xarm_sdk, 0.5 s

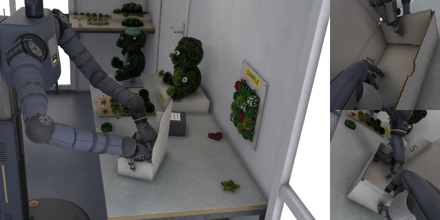R 483 -248 52, 7 18 -98, 30 93 19, 8, tips 15 32 123, 15 64 125, 7 46 62, -10 43 56, -22 41 52. L 513 -94 16, -1 0 -100, -64 77 0, 47, tips 14 -6 124, 14 -93 125, 6 -44 73, -10 -40 65, -21 -40 58. Base. Camera 543 -1702 1038, 2 89 -45, 100 1 7
right.set_servo_cartesian([482.5, -248.5, 52.5, 169.1, 0.7, 162.0])
right.set_gripper_position(68)
right.move_thumb(14.7, 32.2, 123.5)
right.move_index(15.2, 64.2, 125.0)
right.move_middle(6.5, 45.5, 62.2)
right.move_ring(-9.8, 42.6, 56.4)
right.move_little(-22.0, 41.1, 51.8)
left.set_servo_cartesian([513.2, -93.5, 16.1, 179.8, -0.2, -140.0])
left.set_gripper_position(417)
left.move_thumb(14.1, -6.1, 123.9)
left.move_index(14.2, -92.6, 124.6)
left.move_middle(6.3, -43.8, 73.2)
left.move_ring(-9.7, -40.1, 64.8)
left.move_little(-21.3, -39.5, 58.3)
base.move(0.0, 0.0, 0.0)

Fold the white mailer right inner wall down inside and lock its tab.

right.set_servo_cartesian([482.7, -251.6, 52.1, 169.0, 0.1, 161.9])
right.set_gripper_position(2)
right.move_thumb(16.5, 50.5, 116.8)
right.move_index(18.9, 40.1, 115.2)
right.move_middle(6.6, 44.8, 64.9)
right.move_ring(-9.8, 42.6, 57.8)
right.move_little(-21.7, 41.1, 52.0)
left.set_servo_cartesian([510.3, -87.2, -5.9, 178.3, -0.1, -139.9])
left.set_gripper_position(416)
left.move_thumb(14.6, -4.4, 124.3)
left.move_index(15.1, -88.9, 126.0)
left.move_middle(6.4, -43.8, 72.5)
left.move_ring(-9.8, -40.0, 64.0)
left.move_little(-20.6, -39.6, 57.6)
